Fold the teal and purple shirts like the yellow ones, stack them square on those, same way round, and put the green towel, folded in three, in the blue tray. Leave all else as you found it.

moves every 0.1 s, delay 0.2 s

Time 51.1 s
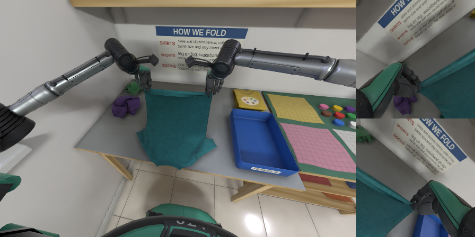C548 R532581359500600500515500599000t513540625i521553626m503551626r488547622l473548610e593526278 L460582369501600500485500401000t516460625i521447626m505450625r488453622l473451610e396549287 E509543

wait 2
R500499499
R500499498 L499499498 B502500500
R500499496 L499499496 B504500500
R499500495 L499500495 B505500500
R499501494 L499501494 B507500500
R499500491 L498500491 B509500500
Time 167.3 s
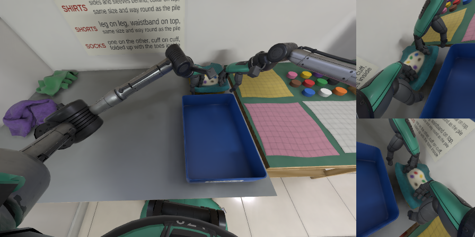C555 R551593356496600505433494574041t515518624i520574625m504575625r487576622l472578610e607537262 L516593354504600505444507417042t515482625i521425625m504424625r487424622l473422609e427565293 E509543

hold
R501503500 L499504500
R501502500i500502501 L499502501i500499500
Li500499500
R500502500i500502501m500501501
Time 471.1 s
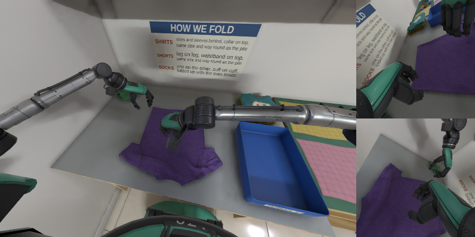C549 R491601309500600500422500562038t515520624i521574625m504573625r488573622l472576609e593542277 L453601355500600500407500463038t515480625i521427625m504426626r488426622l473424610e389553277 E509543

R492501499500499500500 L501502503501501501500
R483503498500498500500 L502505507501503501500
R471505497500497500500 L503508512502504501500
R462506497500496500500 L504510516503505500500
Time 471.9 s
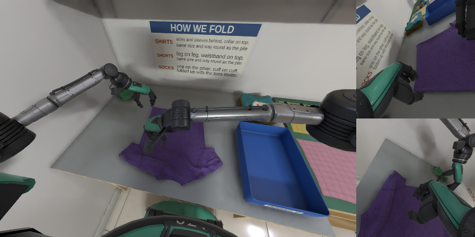C549 R471604307500600500418500557038t515520624i521574625m504573625r488573622l472576609e576545285 L455606363499600504404500472038t515480625i521427625m504426626r488426622l473424610e396556283 E509543

R459509496501496501500e462508506 L505512516504506501500
R460511496501496501500 L505513515503506501500
R461512497501497500500 L504515514502506500500
R461515496500497500500e462524495 L505517513501506499500
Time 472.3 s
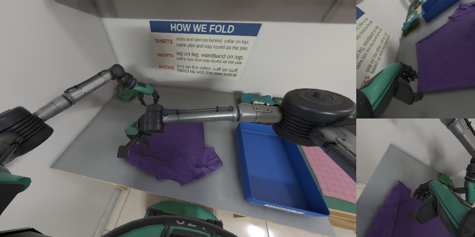C549 R455608306500600500415500552038t515520624i521573625m504573625r488573622l472576609e560547287 L457611370498600509402500480038t515480625i521427625m504426626r488426622l473424610e403557288 E509543

R461520496500497500500e462539488 L504518513501505498500
R463526497500498500500e463546481 L504520512500504498500
R472531499500499500500e469542478 L503523508500503498500
R482533499500499500500e478531481 L502525505500503499500
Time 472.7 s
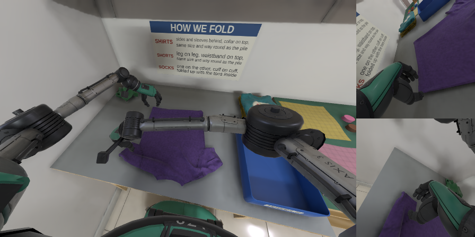C549 R439616304501600499413502549038t515520624i521573625m504573625r488573622l472576609e544560284 L459619376501600509401502488038t515480625i521427625m504426626r488426622l473424610e412560293 E509543

R491531500e488520486 L500524502
R497525500e494516489 L501520500500501500500
R500514501e498511493 L500510500
L500505499
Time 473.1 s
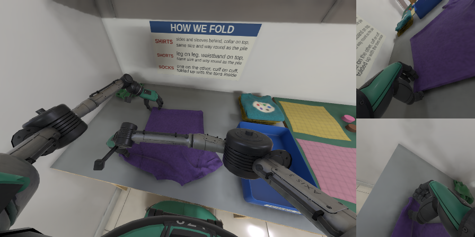C549 R434628304502600499412502548038t515520624i521574625m504573625r488573622l472576609e538570277 L459628377503600509401504490038t515480625i521427625m504426626r488426622l473424610e419563295 E509543

hold
hold
Rt501502500i500498500m500498500r500496500l500497500 Lt500496500i500503500m500503500r500503500l500501500
Rt501505500i500496500m500495500r500494500l500495500 Lt500494500i500505500m500505500r500505500l500503500
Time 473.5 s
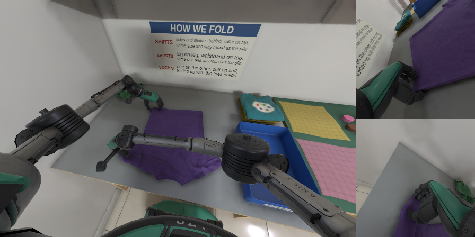C549 R433629305501600499412502548038t514520624i521573625m504573625r488573622l472576609e537571277 L459628377502600510401503491038t515480625i521427625m504426626r488426622l473424610e419563295 E509543

Rl500495500 Li500505500m500505500r500505500
R501503501i500496500m500495500r500494500l500495500 Lt500494500i500506500m500505500r500505500l500504500
Ri500496500m500495500r500494500l500495500 Lt500493500i500506500m500505500r500505500l500504500
Rt501504500i500496500m500495500r500494500l500495500 Lt500492500i500506500m500506500r500505500l500504500
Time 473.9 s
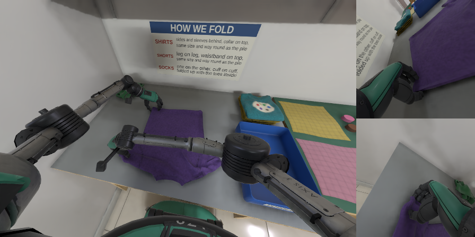C549 R433629305501600499412502548032t514522624i521569625m504568625r488567622l472570609e537571277 L459628378502600510401503490032t515479625i521432626m504432626r488431622l473427610e419563295 E509543

Ri500496500m500495500r500494499l501495500 Lt500491499i500506500m500506500r500505500l500504500
Rt501505500i500496500m500495500r500494499l501495500 Lt500490499i500506500m500506500r500505500l500505500
Ri500496500m500495500r500494500l500495500 Lt500490499i500507500m500506500r500505500l500505500
Rt500505500i500496500m500495500l500495500 Lt501493499i500507499m500506499r500505500l500506500
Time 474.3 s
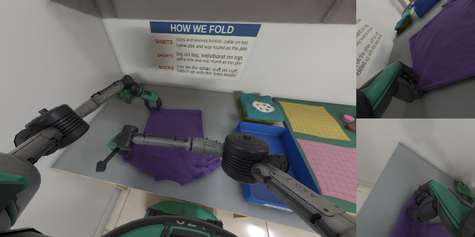C549 R433629305501600499412502548025t515523624i521564625m504562625r488559621l473564609e537571277 L459628377502600510401503490020t514473625i521438626m504439626r488438622l473433610e419563295 E509543

Rt500506500i500496500m500495500r500495500l500495500 Lt500494500i500507500m500506500r500505500l500506500
Rt500506500i500495500m500495500r500495500l500495500 Lt500495500i500502500m500505500r500505500l500506500
Rt500507500i500495500m500495500r500495500l500495500 Lt500495500m500505500r500505500l500506500
Rt500507500i500495500m500495500r500495500l500495500 Lt500494500i500500499m500506500r500506500l500506500
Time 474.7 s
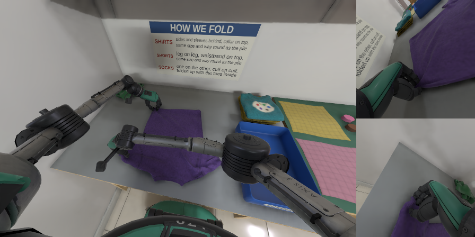C549 R433628305501600499412502548016t515527625i521560625m504556625r488553622l472558609e537571277 L460628378503599510401504491006t515466625i521444626m504446626r488444622l473440610e419563295 E509543

Rt501508500i500495500m500495500r500495500l500495500 Lt500493499m500506499r500506500l500506499
Rt501508500i500495500m500495500l500495500 Lt500493499m500506499r500506500l500506499
Rt501504500i500494500m500495500l500496500 Lt500493500m500502499l500505500
Rt501502499i500494499 L498505500t501484494i499508497m500505497
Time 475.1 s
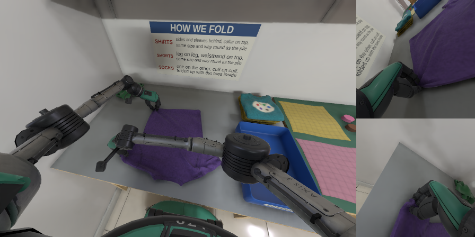C549 R433628305501600499412502548005t514532625i521554626m504550626r488547622l472551609e537571277 L460628377503599510401504491002t515463625i521443626m504449626r488451622l473448609e419563295 E509543

Rt501502499i500494499 Lt503472488i499515495m500509495l500502500
Rt502518495i499494497m501496497 Lt504464481i498520492m501513493
Rt504530490i498489495m501493496
Rt505539483i498485492m501491494
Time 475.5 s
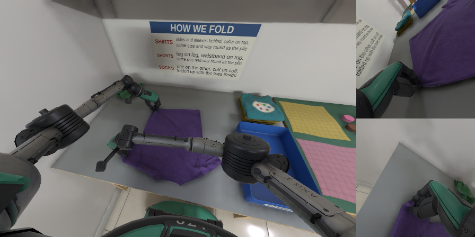C549 R433628305501600499412502548001t514532625i521548625m504547626r488547622l472549609e537571277 L460628377503599510401504491000t515460625i520445625m503449626r488453622l473451609e419563295 E509543

Lt505467483
Lm500512494
Rm502490495
Ri499481491
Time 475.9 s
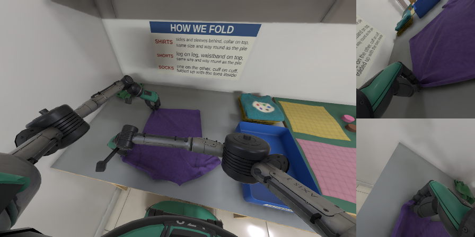C549 R433628305501600499412501548000t514537625i520551626m503548625r488547622l472549609e537571277 L459628378503599510401504491000t515459625i517445625m505449626r488453622l473451609e419563295 E509543

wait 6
R503495501500499500500 L500501500
R506485501500498500500 L501496500
R509471501501497501500 L502490500499500501500
R511462499501496501500 L503484500500500502500
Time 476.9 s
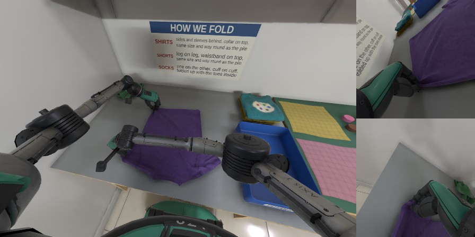C549 R434627304501600499412501547000t514537624i520552626m502548626r488547622l472549609e539570278 L460628377503599510401504491000t514459625i517445625m503449626r488453622l473451609e418563295 E509543

R517461499500495501500 L505482499500500502500
R523465498500495500500 L507483499500501501500
R530469498500494500500e533483511 L509485499
R536472497500494500500e538481509 L511487499500502501500
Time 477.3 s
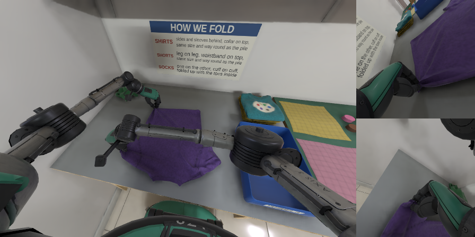C549 R439613304500600500409500542000t514537624i520552626m502548626r488547622l472549609e547566281 L461622377501600509400501491000t514459625i517445625m503450626r488453622l473451609e417561295 E509543

R541478497499494500500 L512490499
R543484496499494499500 L513492499500502501500
R543494496499493499500 L513497498500502501500
R543502496499493499500 L513500499500502501500
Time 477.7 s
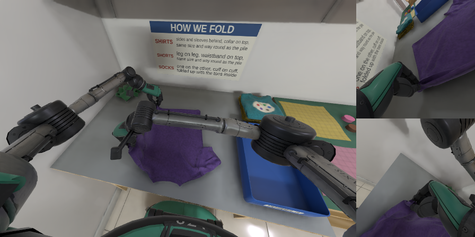C549 R454603303499600501406499535000t514537624i520552626m502548626r488547622l472549609e563561283 L465618377500600509400501493000t514459625i517445625m503450626r488453622l473451609e418559296 E509543

R543511497499493499500 L513503499500502501500
R543516498500494499500 L513504499
R541519497500494500500 L513506499500502501500
R538522497499494500500 L512507498500502501500
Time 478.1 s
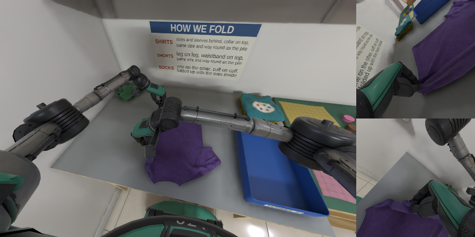C549 R471604302500600501403500525000t515537624i520552626m502548626r488547622l472549609e579562278 L471618376499600509400499496000t515459625i517445625m503450626r488453622l473451609e421559297 E509543

R533527498499494500500e526503484 L512508498500503501500
R528531499499495499500e521504485 L511510499500502501500
R521528499500496499500e514505488 L509510499500502501500
R515522499e510504490 L506507500500502501500
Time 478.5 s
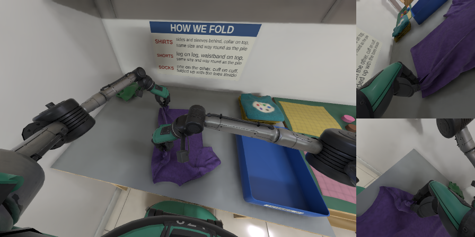C549 R485614301499600500402499518000t515537624i520552626m502548626r488547622l472549609e590563271 L475621376498600509400498499000t515459625i517445625m503450626r488453622l473451609e425560298 E509543

R508512499500499500500 L503504499
R503504499
hold
L500500500
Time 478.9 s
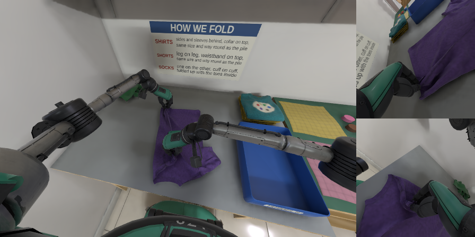C549 R491622300500600500401500515000t515537624i520552626m502548626r488547622l472549609e593564268 L478624376497600509400497501000t515459625i517445625m503450626r488453622l473451609e427561299 E509543

hold
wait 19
R497501497500501500500 L502500500
R495502494 L503501500500501500500
R492504489500502500500 L506502499500502500500
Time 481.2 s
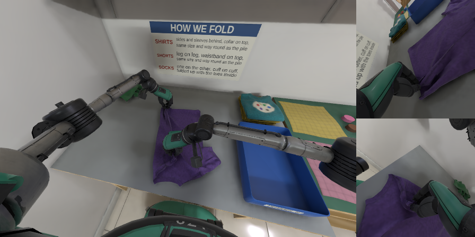C549 R491622300500600500401500515000t515537624i520552626m502548626r488547622l472549609e593565268 L478624376497600509400497501000t515459625i517445625m503450626r488453622l473451609e428561299 E509543

R492505487500503500500 L507503499500502500500
R494506487 L507502500500502500500
R497505490 L506501500
R499503494
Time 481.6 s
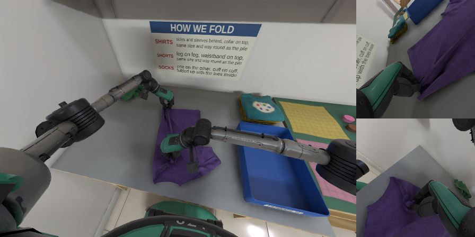C549 R488623296500600500402500518000t515537624i520552626m502548626r488547622l472549609e592567268 L480625376497600509400497503000t515459625i517445625m503450626r488453622l473451609e431561299 E509543

L501500500
R500500500
hold
L500500500
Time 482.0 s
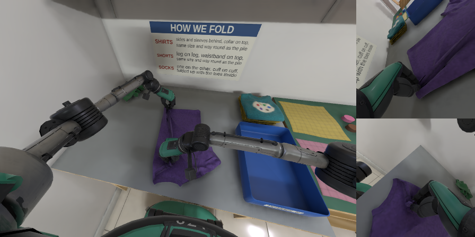C549 R488625294500600500402500518000t515537624i520552626m502548626r488547622l472549609e592567267 L481625376497600509400497504000t515459625i517445625m503450626r488453622l473451609e432561299 E509543

R502499500
R505498500500499500500 L499500500
R510497500 L499499500
R515496499500499500500 L498499500
R519497499500499500500 L498499500
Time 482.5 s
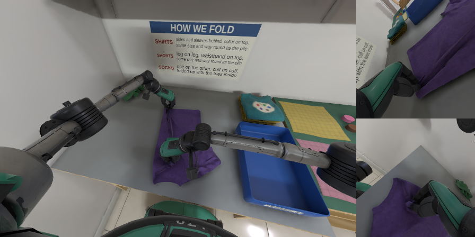C549 R489624294500600500402500517000t515537624i520552626m502548626r488547622l472549609e593567267 L481625376497600509400497504000t515459625i517445625m503450626r488453622l473451609e432561299 E509543

R520500499500498500500 L497499500
R517503499 L497500500
R513503499
R508502500499499500500
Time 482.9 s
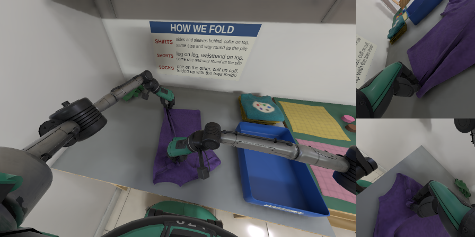C549 R497624294500600500401500516000t515537624i520552626m502548626r488547622l472549609e599565263 L480625376497600509400497504000t515459625i517445625m503450626r488453622l473451609e431561299 E509543

R504501500
L500500501
hold
hold
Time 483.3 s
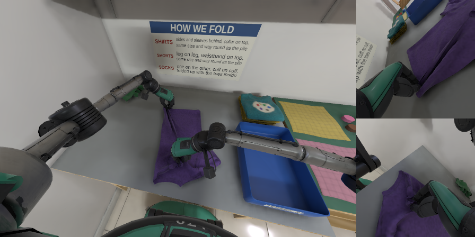C549 R499624294500600500401500515000t515537624i520552626m502548626r488547622l472549609e601564262 L480625376497600509400497504000t515459625i517445625m503450626r488453622l473451609e431561299 E509543

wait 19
R496491500500501500500 L498497500
R490481500500502500500 L495494500500499500500
R483469501501504500500 L492491500500498500500
R477464502500505499500 L491489500500497500500
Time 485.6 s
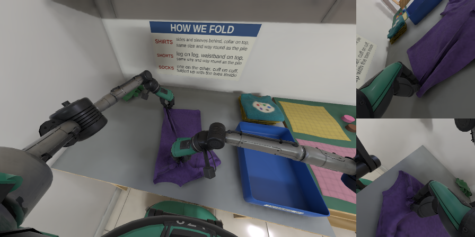C549 R498622294500600500401500515000t515537624i520552626m502548626r488547622l472549609e600564263 L479625376497600509400497504000t515459625i517445625m503450626r488453622l473451609e430560299 E509543

R468464503500506500500e477492524 L490488500500497500500
R461470504500506500500 L490489501500497499500
R456477505500505500500 L489492501
R453483505500505500500 L489494500500498499500e488496498
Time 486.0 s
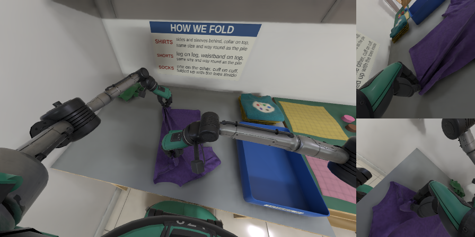C549 R488609295500600500403500522000t515537624i520552626m502548626r488547622l472549609e591561272 L476620376497600509400497500000t515459625i517445625m503450626r488453622l473451609e425560298 E509543

R453493504500506500500 L488496500500498499500
R453504504501506500500 L487498500500497499500
R454515504501506501500 L486501501500497498500
R455522504501506501500 L486503501
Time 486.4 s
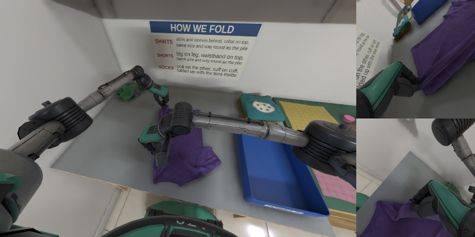C549 R469604297501600499405501530000t515537624i520552626m502548626r488547622l472549609e574562280 L471618376498600509400498497000t515459625i517445625m503450626r488453622l473451609e421559297 E509543

R459528504500506501500 L486507501500498499500
R464531503500505500500e465511498 L487510501500498500500
R473528503 L488511501
R481522502501502501500 L492508500500499500500
